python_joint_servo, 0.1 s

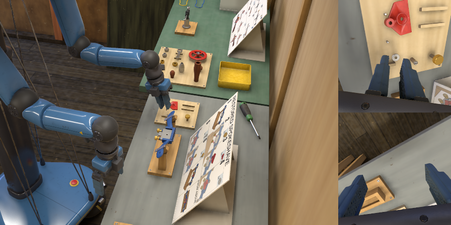R joints -1 31 74 0 -105 1, 613 -210 132, 0 0 -100, 0 100 0, 94. L joints 7 6 96 -4 -85 -92, 534 285 63, 28 10 -95, 95 8 29, 21. Torso joints 791. Base. Camera 1166 -887 1157, -35 68 -65, 87 49 4
right.servo_j([-0.011, 0.534, 1.291, 0.000, -1.824, 0.011])
right.gripper.move(0.094)
left.servo_j([0.122, 0.107, 1.667, -0.063, -1.477, -1.604])
left.gripper.move(0.021)
torso.move(0.791)
base.move(0.000, 0.000, 0.000)

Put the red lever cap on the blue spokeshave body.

right.servo_j([-0.011, 0.535, 1.289, -0.001, -1.824, 0.011])
left.servo_j([0.210, 0.201, 1.559, -0.025, -1.616, -1.302])
